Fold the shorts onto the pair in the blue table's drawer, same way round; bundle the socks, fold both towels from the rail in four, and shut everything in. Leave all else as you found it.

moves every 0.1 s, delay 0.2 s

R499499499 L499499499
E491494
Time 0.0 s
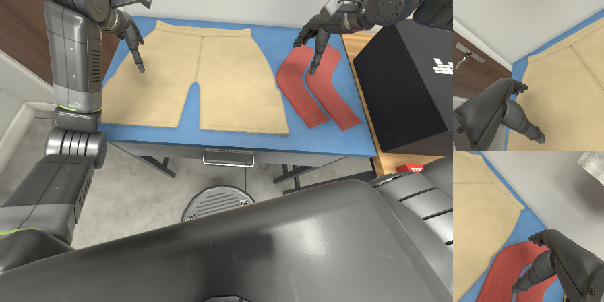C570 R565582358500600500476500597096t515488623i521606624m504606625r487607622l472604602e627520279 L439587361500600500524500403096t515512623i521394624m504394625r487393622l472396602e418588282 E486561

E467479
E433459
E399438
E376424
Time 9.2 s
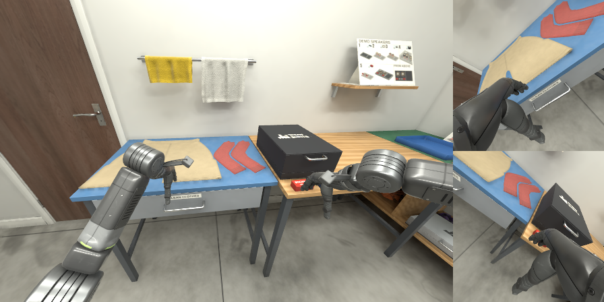C529 R578595342500600500486500599096t515488623i521606624m504606625r487607622l472604602e631533258 L453600358500600500514500401096t515512623i521394624m504394625r487393622l472396602e424601282 E492520

E550550
hold
hold
hold
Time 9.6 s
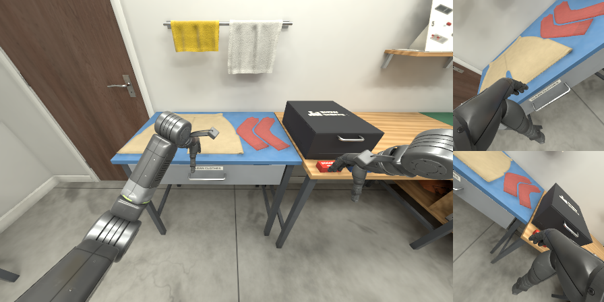C539 R596591329500600500503500600096t515488623i521606624m504606625r487607622l472604602e634529237 L476596366500600500497500400096t515512623i521394624m504394625r487393622l472396602e434598296 E502530

hold
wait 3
Lt504498501i500498499
Lt531479502i501490496m500493499r500498499
Lt555449491i503474485m500482496r499488496l498496498
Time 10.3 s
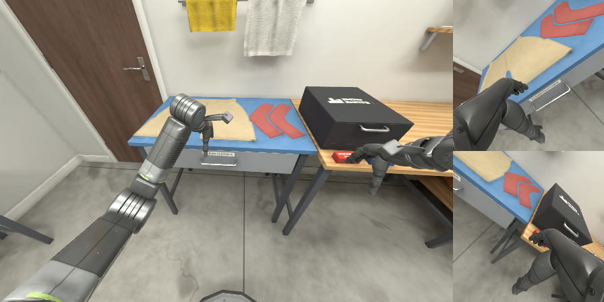C542 R602590325500600500509500600096t515488623i521606624m504606625r487607622l472604602e634528230 L483595368500600500491500400096t515512623i521394624m504394625r487393622l472396602e438596300 E505533

Lt553422471i505467477m500469489r497480491l494491493
Lt518413455i505473478m500464480r496469480l490485487
Lt488434461i503483483m500477485r496476483l491485485
Li501493492m501488490r498487489
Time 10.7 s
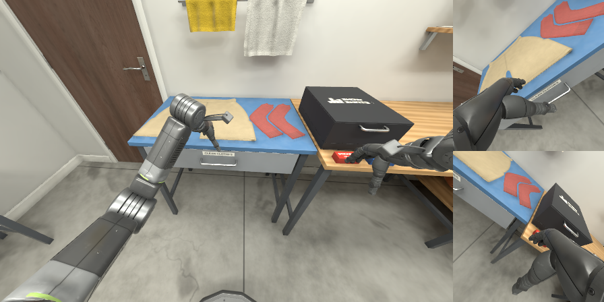C542 R602590325500600500509500600096t515488623i521606624m504606625r487607622l472604602e634528230 L483595368500600500491500400077t571465614i524372612m504374621r486381617l470393600e438596300 E505533

Lt487488493i500498498m501495495l497497496
Lt495497499i499515510m500505504r500503502l499498497
Lt500502502i498539513m500529515r501518511l500506504
Lt504504503i497550507m500551512r503541513l503524509
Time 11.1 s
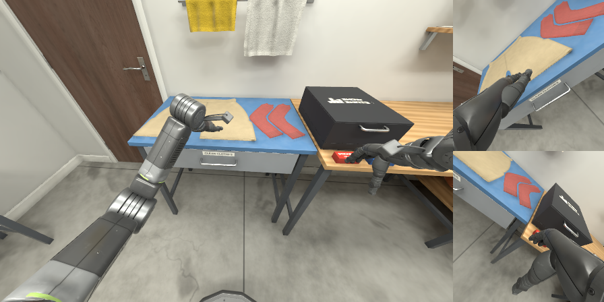C542 R602590325500600500509500600096t515488623i521606624m504606625r487607622l472604602e634528230 L483595368500600500491500400031t561400576i526359600m505349604r483358601l461381590e438596300 E505533

Lt505505503i498541494m500551499r503547505l506540504
Lm500533494r502538495l506539495
Li500508495m500514496r501521494
Lm500507498
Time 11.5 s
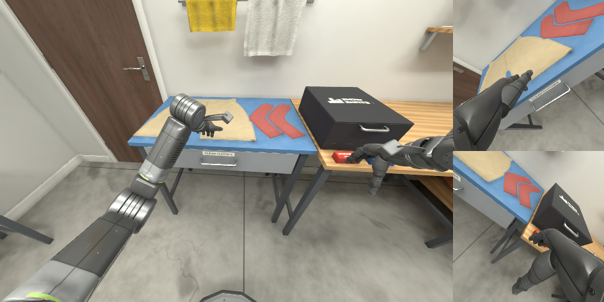C542 R602590325500600500509500600096t515488623i521606624m504606625r487607622l472604602e634528230 L483595368500600500491500400000t562403579i523411610m505400617r486399614l465408601e438596300 E505533

Li500501499r500505497l500504497
L500503499503500500500r500503498
L502513498510500499500
L503521497516500498500
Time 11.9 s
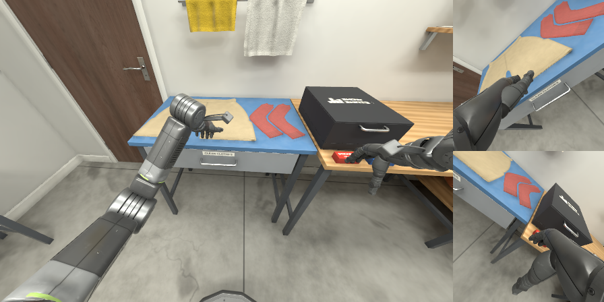C542 R602590325500600500509500600096t515488623i521606624m504606625r487607622l472604602e634528230 L483595368500600500491500400000t564404580i523419605m505415612r487419608l468429593e438596300 E505533

L503523497518500498500
L504523498518500498500
L504524498518500498500
L504524497517500498500
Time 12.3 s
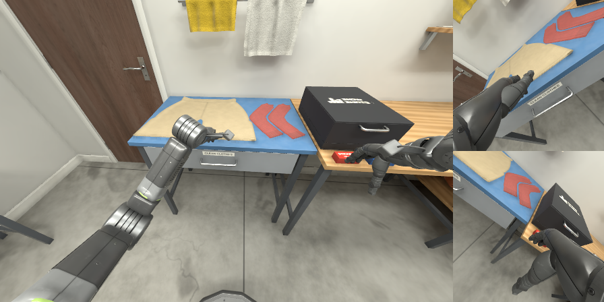C542 R602590325500600500509500600096t515488623i521606624m504606625r487607622l472604602e634528230 L484603368502598519492519402000t564404580i523419605m505416611r486422606l468432591e434607292 E505533

L504524497517500499500
L504525498518500499500
L504524498518500498500
L504525498518500498500
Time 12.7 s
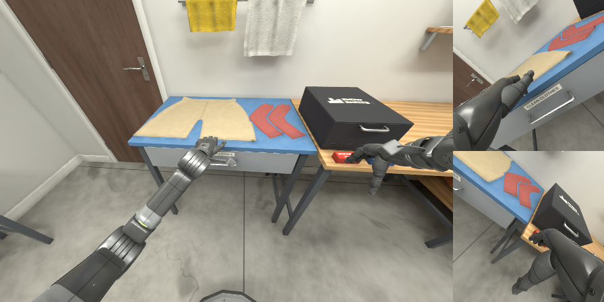C542 R602590325500600500509500600096t515488623i521606624m504606625r487607622l472604602e634528230 L487613368504590544492544410000t564404580i523419605m505416611r486422606l468432591e429618280 E505533

L504525498518500498500
L504525498518500498500e506517470
L503524499518500498500
L504525499518500499500e516514474
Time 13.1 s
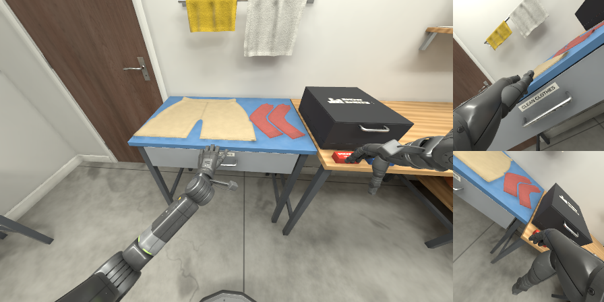C542 R602590325500600500509500600096t515488623i521606624m504606625r487607622l472604602e634528231 L489623368506575566494566425000t564404580i523419605m505416611r486422606l468432591e429626266 E505533

L504526499518499499500e513509482
L504520498515500499500
L502509498508501499500
hold
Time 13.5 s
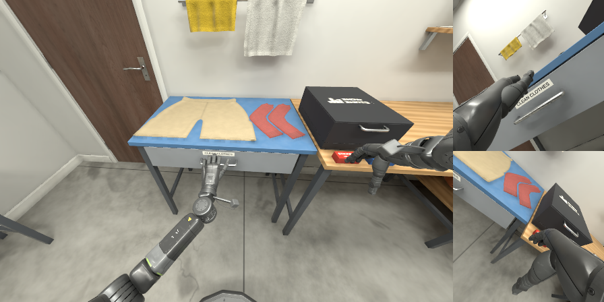C542 R602590325500600500509500600096t515488623i521606624m504606625r487607622l472604602e634528231 L491633369507559581495581442000t564404580i523419605m505416611r486422606l468432591e434632256 E505533

L499498500
hold
L500501505
L501507517
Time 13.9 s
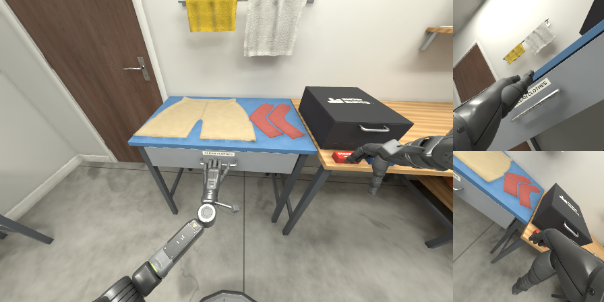C542 R602590325500600500509500600096t515488623i521606624m504606625r487607622l472604602e634528231 L492636369508550586496587450000t564404580i523419605m505416611r486422606l468432591e434632256 E505533

L501512527
L501513530
L501513524
L500513512
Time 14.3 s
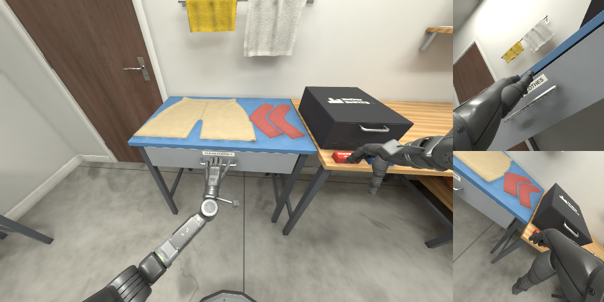C542 R602590325500600500509500600096t515488623i521606624m504606625r487607622l472604602e634528231 L492640377508550586496587450000t564404580i523419605m505416611r486422606l468432591e437630261 E505533

L500512502
L499513498
L499517499l501502501
L499520500l501503501
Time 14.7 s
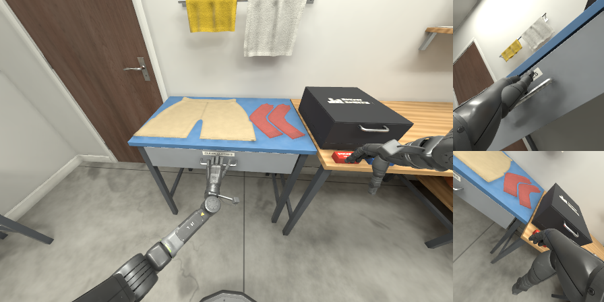C541 R601590325500600500509500600096t515488623i521606624m504606625r487607622l472604602e634528231 L493645382507549587495587451000t564404580i523419605m505416611r486422606l467429591e440628268 E505533

L499521501l501507501
L499520501
Li500502500r501503499l502511501
Ll502512500
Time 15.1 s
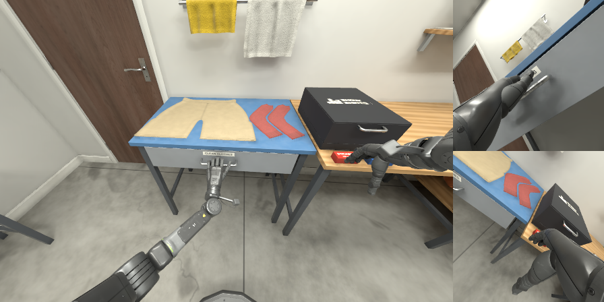C541 R601590325500600500509500600096t515488623i521606624m504606625r487607622l472604602e634528232 L493646383505547588494588453000t564404580i523418605m505416611r486419606l467424590e440628270 E505533

Li500503500r501504499l502513500
L499512501l502514500
L500498501i499504500r500505499l502515500
L500491502499504496500l502515500
L500493503504508495500i500501500l502511499
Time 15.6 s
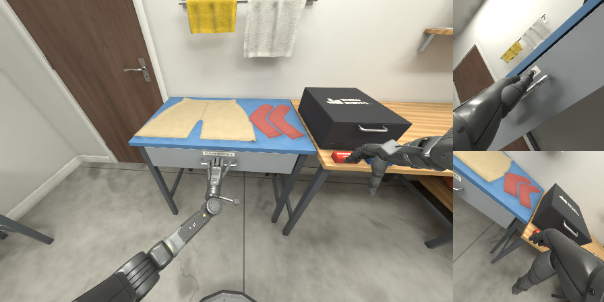C541 R601590325500600500509500600096t515488623i521606624m504606625r487607622l472604602e634528233 L492646383504548588493588453000t564404580i523419605m505416611r487420606l468425591e440628270 E505533

L499494503508511495500i500499500r500500499
L499497504508513496500r500498500l500499501
L499498505509513497500i500498500l499497502
L499499506509513497500l499494504
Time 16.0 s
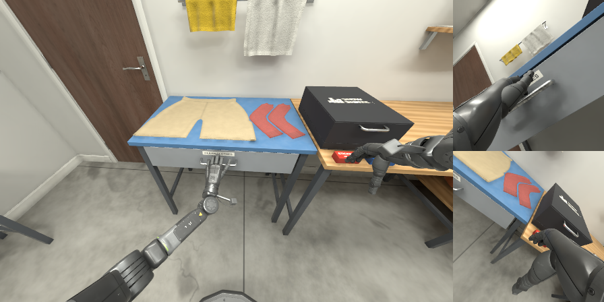C542 R601590325500600500509500600096t515488623i521606624m504606625r487607622l472604602e634528231 L493643382514543589493590457000t564404580i523421605m505416611r487424605l470441588e436626270 E505533

L499502507507512498500l499494503
L499507507l498491507
L499510507l497490508
L499513507498503498500l497494509
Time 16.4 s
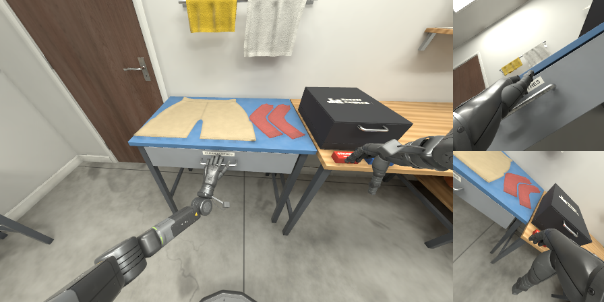C541 R602590325500600500509500600096t515488623i521606624m504606625r487607622l472604602e634528231 L494642383529531591489595471000t564404580i523419605m505416611r487422605l470441585e432621278 E505533

L499515508l497492509
L499517509l497491509
L499518509l496491509
L500516510l496493510
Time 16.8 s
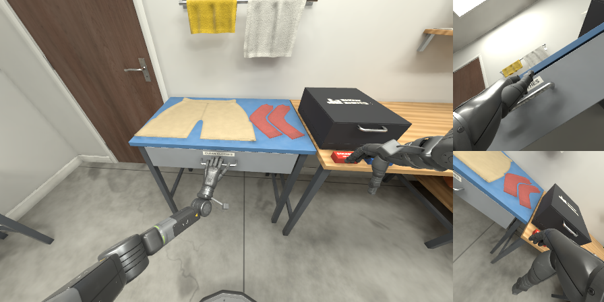C541 R602590325500600500509500600096t515488623i521606624m504606625r487607622l472604602e634528233 L494643384529528591489596474000t564404580i523419605m505416611r487422605l470436586e433621280 E505533

Ll496494510
Li500501500
hold
L500508511l496497509
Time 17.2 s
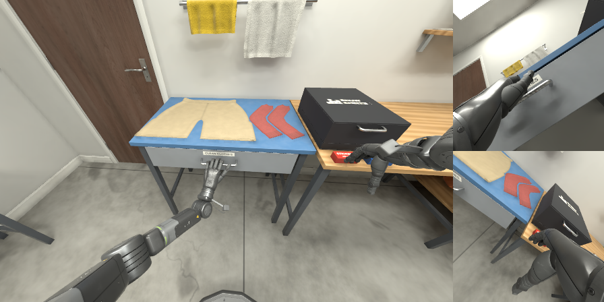C541 R602590326500600500509500600096t515488623i521606624m504606625r487607622l472604602e634528234 L494645384527527592488596475000t564404580i523418605m505416611r487422605l469429587e435621280 E505533

L500502509i500502499r500501500l496498509
L500496507l496499509
L500491506l496500508
L500487504l495499507
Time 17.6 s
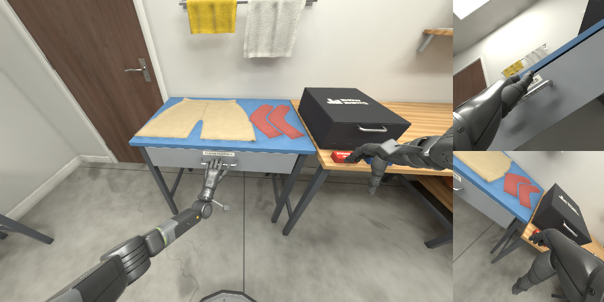C541 R602590326500600500509500600096t515488623i521606624m504606625r487607622l472604602e634528234 L493645383527528592489596475000t564404580i523419605m505416611r487421606l469429588e434622279 E505533

L500482496l500502499
L498485491l502501497
L498491494
L499498499l502501497
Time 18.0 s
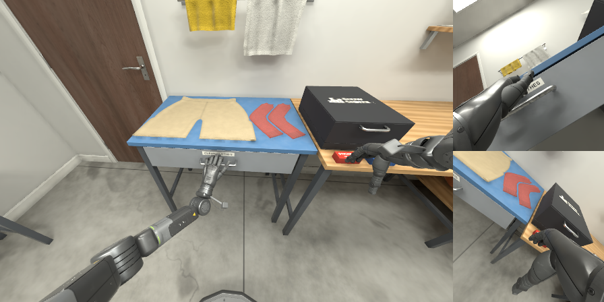C542 R602590324500600500509500600096t515488623i521606624m504606625r487607622l472604602e634528230 L494641381531531590489595471000t564404580i523420604m505416611r487422606l465430596e428620275 E505533

L500502504l501501497
L501502507l501501498
L500502508
L500502506
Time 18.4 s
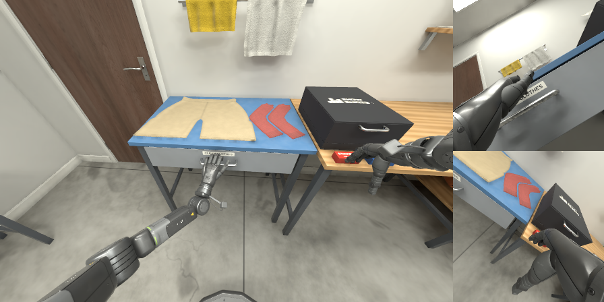C542 R602590325500600500509500600096t515488623i521606624m504606625r487607622l472604602e634528231 L494639381533531589490595471000t564404580i523420604m505416611r487422606l468431592e428620276 E505533

hold
hold
hold
hold
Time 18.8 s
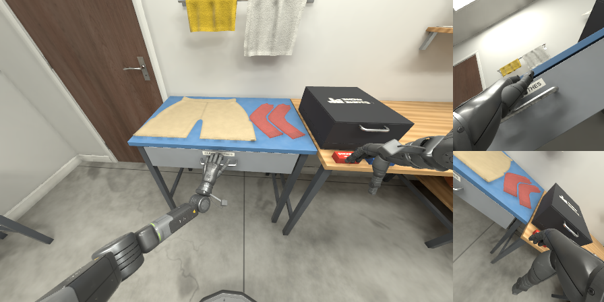C542 R602590325500600500509500600096t515488623i521606624m504606625r487607622l472604602e634528230 L494640384533531589490595471000t564404580i523420604m505416611r487422606l468431591e430619278 E505533

hold
L498499499
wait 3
L500503501
L500507503
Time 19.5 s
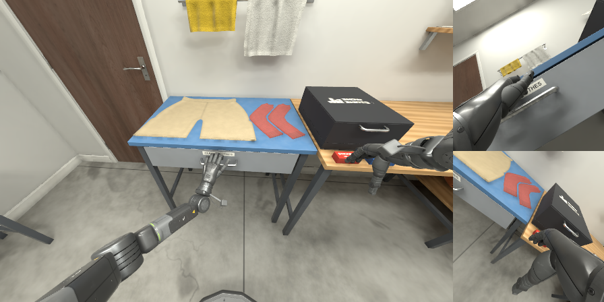C542 R602590325500600500509500600096t515488623i521606624m504606625r487607622l472604602e634528230 L494640384533531589490595471000t564404580i523420604m505416611r487422606l468431591e429619278 E505533

L500507503
L499507501
L499506499
L499506499
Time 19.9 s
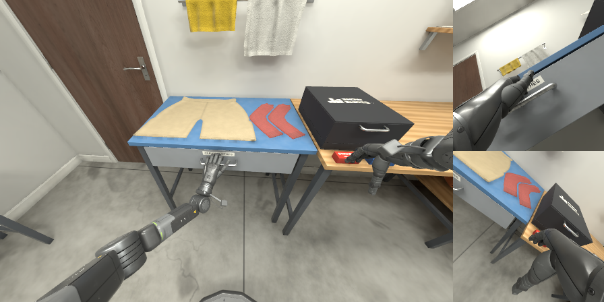C542 R602590325500600500509500600096t515488623i521606624m504606625r487607622l472604602e634528230 L494642385533531589489595471000t564404580i523420604m505416611r487422606l468431591e432619279 E505533

L499505500
L499505500
L499503499
hold
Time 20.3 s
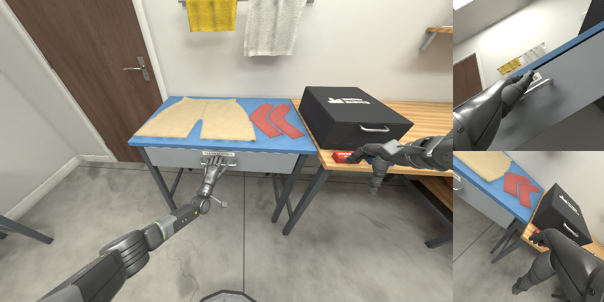C542 R602590325500600500509500600096t515488623i521606624m504606625r487607622l472604602e634528230 L494645385533531589490595471000t564404580i523420604m505416611r487422606l468431591e433619280 E505533

hold
L499502499
L499504499
L500505499
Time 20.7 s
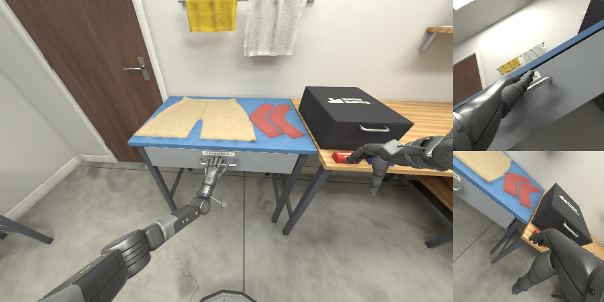C542 R602590325500600500509500600096t515488623i521606624m504606625r487607622l472604602e634528230 L494646385533531589490595471000t564404580i523420604m505416611r487422606l468432591e434619280 E505533

L500505499
L499505498
L499504498
L499504499
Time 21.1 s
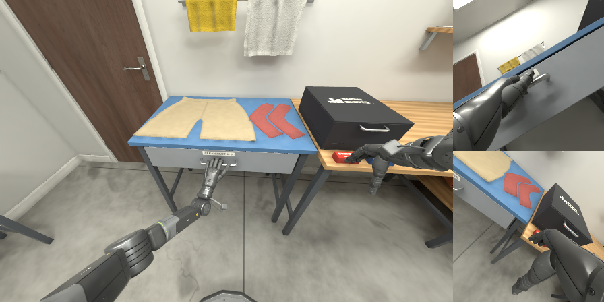C542 R602590325500600500509500600096t515488623i521606624m504606625r487607622l472604602e634528230 L494649385533531589490595471000t564404580i523420604m505416611r487422606l468431591e436619281 E505533

hold
hold
L499501498l500502500
hold
Ll500503500
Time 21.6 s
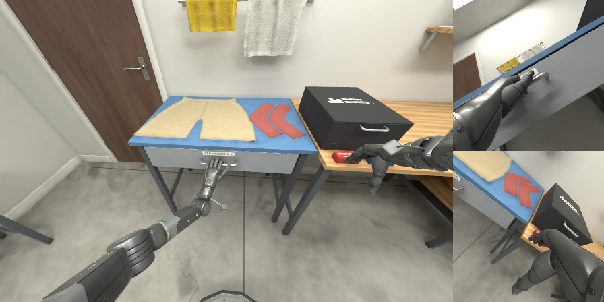C542 R602590325500600500509500600096t515488623i521606624m504606625r487607622l472604602e634528231 L494650385533531589489595471000t564404580i523420604m505416611r487422606l468430591e437619281 E505533

L499501497
L498502492
L498502487
L497503483i500499501
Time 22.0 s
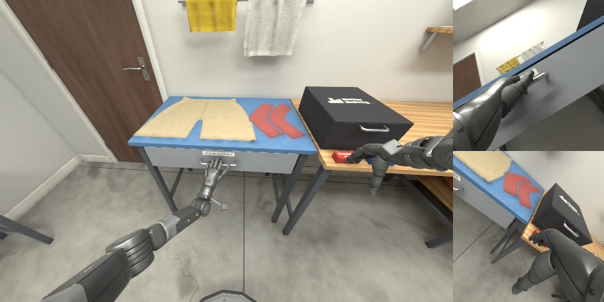C542 R602590325500600500509500600096t515488623i521606624m504606625r487607622l472604602e634528231 L494649385533531589489595471000t564404580i523420604m505416611r487422606l468431591e436619281 E505533

L497503480l501504499
L497504479
L497504480
L497504480l501504498
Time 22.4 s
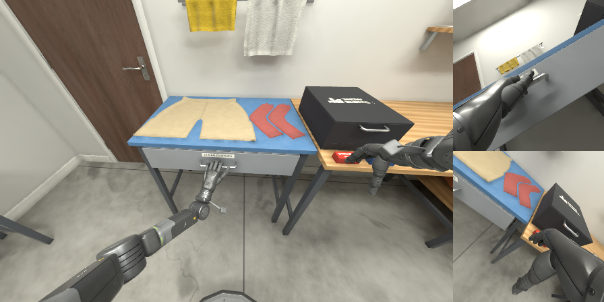C542 R601590324500600500509500600096t515488623i521606624m504606625r487607622l472604602e634528230 L493649380534532589488595470000t564404580i523419605m505416611r487422606l468430592e432620277 E505533

L497504480i501501499
L498504480
L498504481l501504499e498509484
L498504485
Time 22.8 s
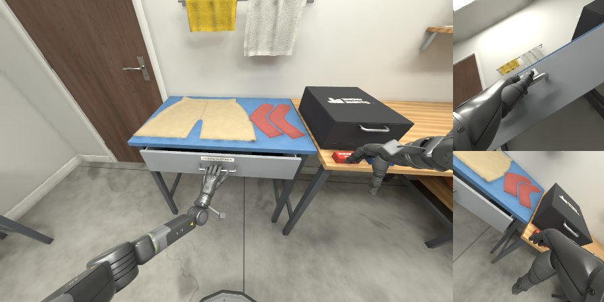C542 R601590325500600500509500600096t515488623i521606624m504606625r487607622l472604602e634528230 L493650374534532588488595470000t564404580i523419605m505416611r487422606l468431591e427622273 E505533

Ll501505499
hold
hold
L498504482i499500500
L497504470
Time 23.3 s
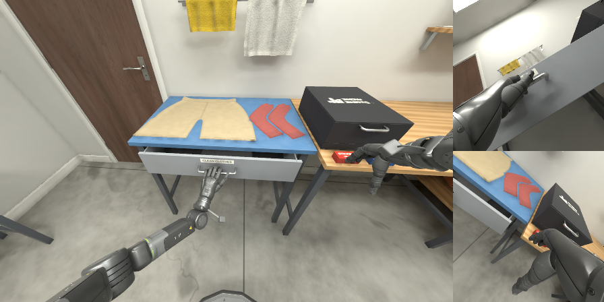C542 R602590325500600500509500600096t515488623i521606624m504606625r487607622l472604602e634528230 L492649371534532589488595470000t564404580i524420605m505416611r487422606l468431591e426624270 E505533

L496504463
L496504464
L496504465
L497504465
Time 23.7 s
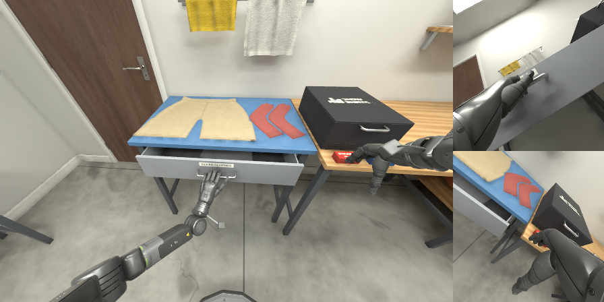C542 R601590324500600500509500600096t515488623i521606624m504606625r487607622l472604602e634528230 L492649363534533588488595470000t564404580i523419605m505416611r487422606l468431591e421625264 E505533

L496504464
L496504464
L497504464i501501500
L497503465
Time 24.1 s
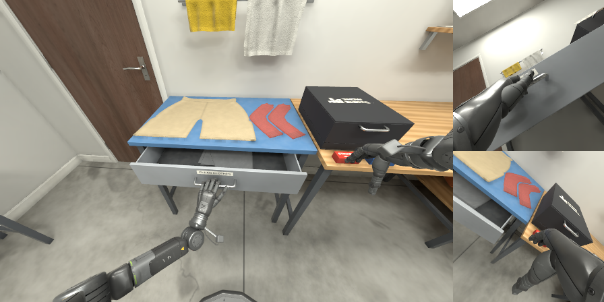C542 R602590325500600500509500600096t515488623i521606624m504606625r487607622l472604602e634528230 L491649351534532588488595470000t564404580i523419605m505416611r487422606l468431591e416626256 E505533

L497503464
L497503465l502505499
L497503464
L497503464
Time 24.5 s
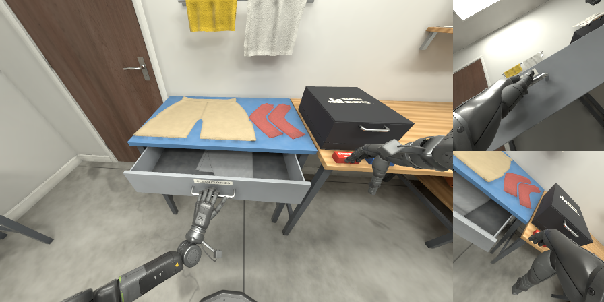C542 R602590325500600500509500600096t515488623i521606624m504606625r487607622l472604602e634528230 L490649341534532588488595470000t564404580i523420605m505416611r487422606l468431591e411627248 E505533

L497503464l501504499
L497503464i499500500
L497503464e498501477
L498503466
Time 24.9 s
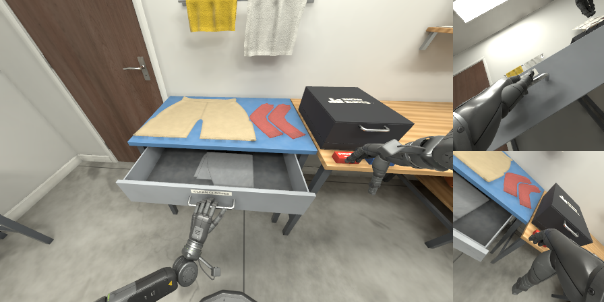C542 R602590325500600500509500600096t515488623i521606624m504606625r487607622l472604602e634528230 L489649329534532588488595470000t564404580i524420605m505416611r487422606l469432591e407626241 E505533

L498503476
Li500500499l500504499
hold
L500503495
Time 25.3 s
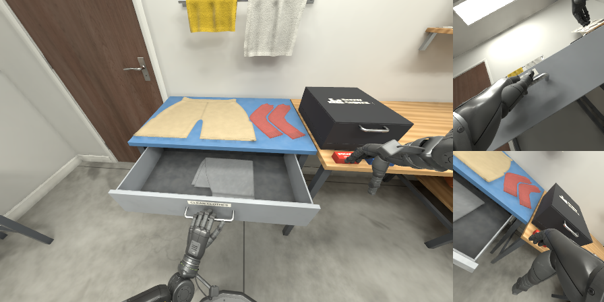C542 R602590325500600500509500600096t515488623i521606624m504606625r487607622l472604602e635528231 L488649317534532588488595470000t564404580i523420605m505416611r487422606l469432591e404625235 E505533

Li501499500l501503499
L500502500
L500502504
L501501508
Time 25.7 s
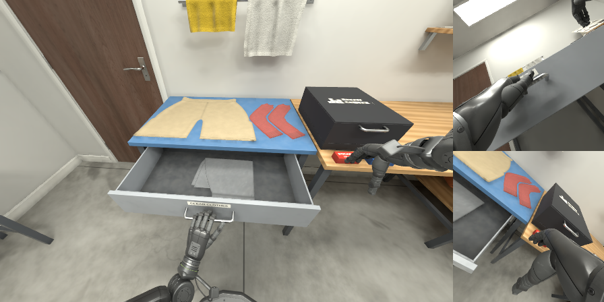C542 R602590325500600500509500600096t515488623i521606624m504606625r487607622l472604602e634528231 L488649317533532589488595470000t564404580i523419604m505416611r487422606l468432591e404626235 E505533

L501500511
L500500514l500501500
L501500519m500498502l500499500
L501500528
